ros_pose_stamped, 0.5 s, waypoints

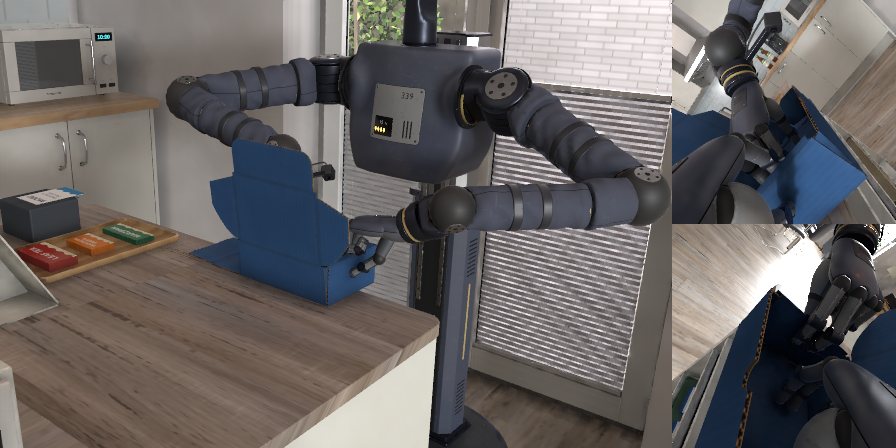R 443 36 891, 21 0 -98, 24 97 5, 49, tips 15 15 125, 24 78 125, 7 79 125, -10 41 65, -21 39 58. L 439 146 918, 24 -37 -90, 5 93 -37, 3, tips 13 -43 121, 23 -61 124, 5 -61 124, -11 -43 56, -22 -42 51. Base. Camera 1328 833 1379, -73 -60 -32, -64 77 2
right_pose: {position: {x: 0.4434, y: 0.0364, z: 0.8912}, orientation: {x: 0.123, y: 0.987, z: 0.012, w: 0.103}}
right_gripper: {position: 0.0489}
right_thumb: {thumb_x: 0.0153, thumb_y: 0.0149, thumb_z: 0.1245}
right_index: {index_x: 0.0238, index_y: 0.0782, index_z: 0.1251}
right_middle: {middle_x: 0.0066, middle_y: 0.0793, middle_z: 0.1251}
right_ring: {ring_x: -0.0098, ring_y: 0.0405, ring_z: 0.0645}
right_little: {little_x: -0.0214, little_y: 0.0393, little_z: 0.0582}
left_pose: {position: {x: 0.4394, y: 0.1456, z: 0.9176}, orientation: {x: 0.001, y: 0.974, z: -0.188, w: 0.122}}
left_gripper: {position: 0.0031}
left_thumb: {thumb_x: 0.0126, thumb_y: -0.0425, thumb_z: 0.1208}
left_index: {index_x: 0.0230, index_y: -0.0608, index_z: 0.1240}
left_middle: {middle_x: 0.0046, middle_y: -0.0605, middle_z: 0.1244}
left_ring: {ring_x: -0.0105, ring_y: -0.0427, ring_z: 0.0558}
left_little: {little_x: -0.0217, little_y: -0.0416, little_z: 0.0512}
base: {forward: 0.0000, left: 0.0000, turn_left: 0.000}

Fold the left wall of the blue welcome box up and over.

right_pose: {position: {x: 0.4407, y: 0.0365, z: 0.8912}, orientation: {x: 0.130, y: 0.986, z: 0.013, w: 0.105}}
right_gripper: {position: 0.0492}
right_thumb: {thumb_x: 0.0155, thumb_y: 0.0150, thumb_z: 0.1247}
right_index: {index_x: 0.0240, index_y: 0.0789, index_z: 0.1252}
right_middle: {middle_x: 0.0066, middle_y: 0.0794, middle_z: 0.1251}
right_ring: {ring_x: -0.0099, ring_y: 0.0406, ring_z: 0.0657}
right_little: {little_x: -0.0214, little_y: 0.0393, little_z: 0.0597}
left_pose: {position: {x: 0.4383, y: 0.1456, z: 0.9163}, orientation: {x: 0.005, y: 0.974, z: -0.193, w: 0.121}}
left_gripper: {position: 0.0000}
left_thumb: {thumb_x: 0.0133, thumb_y: -0.0566, thumb_z: 0.1156}
left_index: {index_x: 0.0228, index_y: -0.0536, index_z: 0.1215}
left_middle: {middle_x: 0.0049, middle_y: -0.0462, middle_z: 0.1161}
left_ring: {ring_x: -0.0108, ring_y: -0.0430, ring_z: 0.0554}
left_little: {little_x: -0.0217, little_y: -0.0416, little_z: 0.0502}
base: {forward: 0.0001, left: 0.0000, turn_left: 0.000}
